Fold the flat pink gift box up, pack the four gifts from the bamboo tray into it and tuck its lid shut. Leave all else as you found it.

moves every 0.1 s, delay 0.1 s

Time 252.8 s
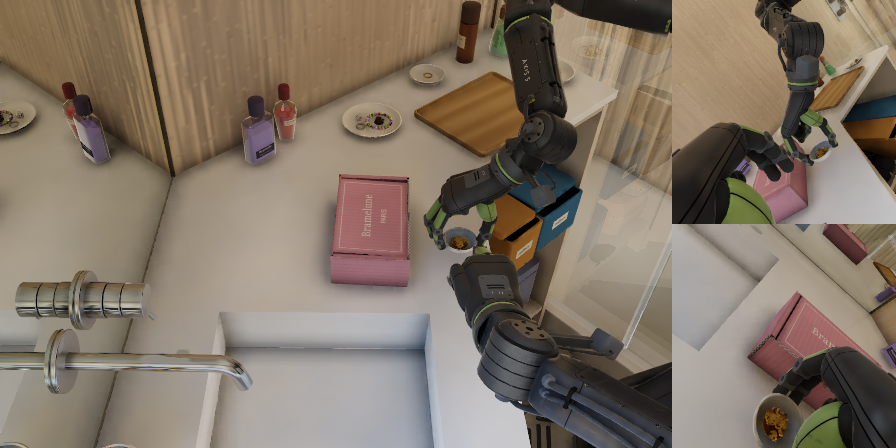C543 R555700460500600500400500502046t515515625i524575626m506576625r490542559l478541554e581621530 L552672408500588547501547412050t515485624i524421625m506421625r490460566l479461560e604632315

R504524497t500505499
R502518500r500500501e498510493
R501512500l501499501e499507496
R501505501t500506500e500504499
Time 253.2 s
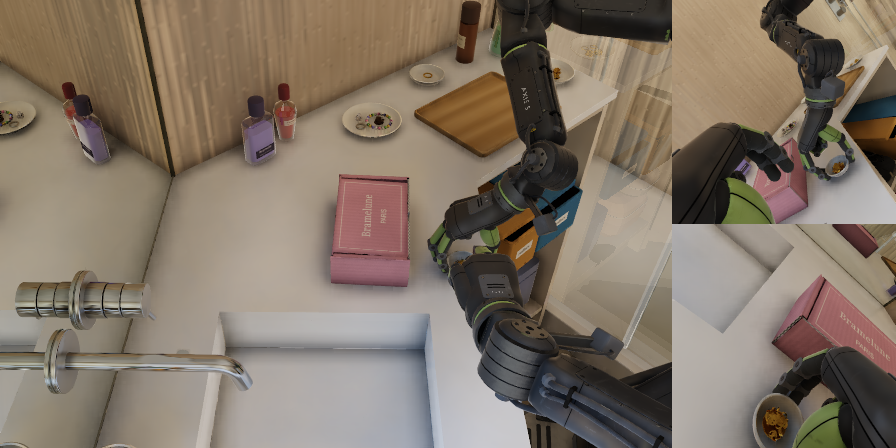C543 R556709459500600500400500502046t516515624i524575626m506576625r490542560l478541554e580627528 L552672408500588547501547412050t515485624i524421625m506421625r490460566l479461560e604632315

R501501501
hold
hold
Rt500503500i500499500m500499500
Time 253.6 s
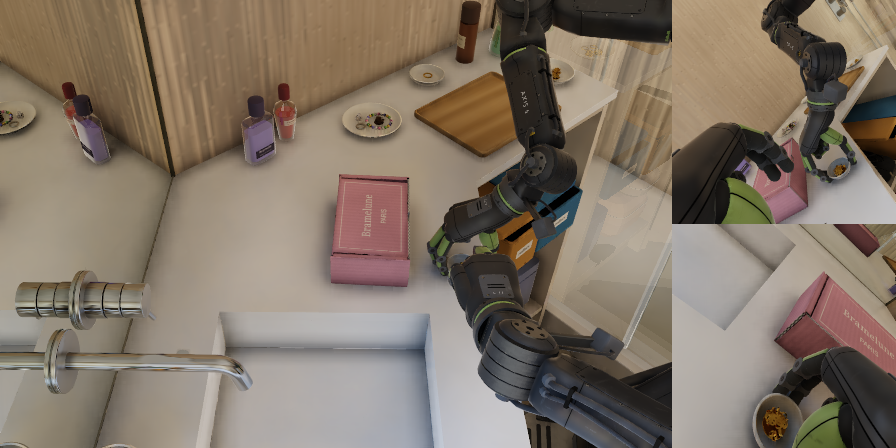C543 R556709459500600500400500502046t516515625i524575626m506576625r490542560l479540555e580627528 L552672408500588547501547412050t515485624i524421625m506421625r490460566l479461560e604632315

Rt500500499i500499500m500499500
Rt500498500i500502500m500502500
Rt500496500i500504500m500504500
Rt500490500i500514500m500512500r500499501l500500501
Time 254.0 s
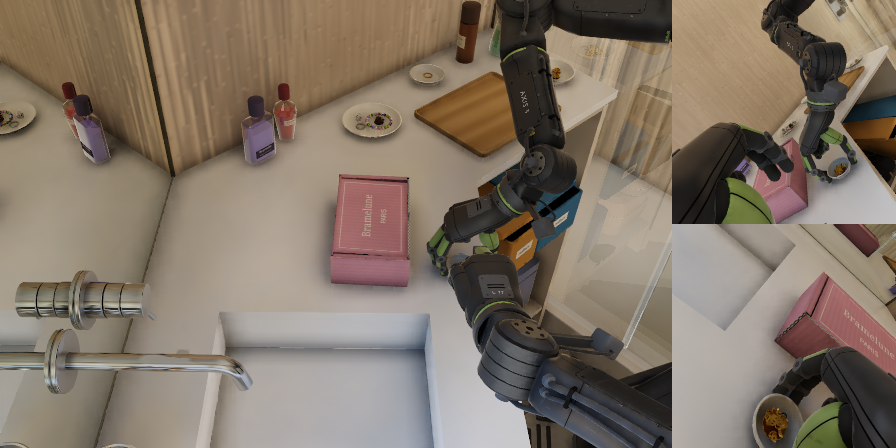C543 R556709459500600500400500502051t515512624i524577626m506578625r490542560l479540555e580627528 L552672408500588547501547412050t515485624i524421625m506421625r490460566l479461560e604632315

Rt500492500i500512500r500500502l500500502
Rt500495500r500500502l500500503
Ri500502500r500500502
R501492501r500500502
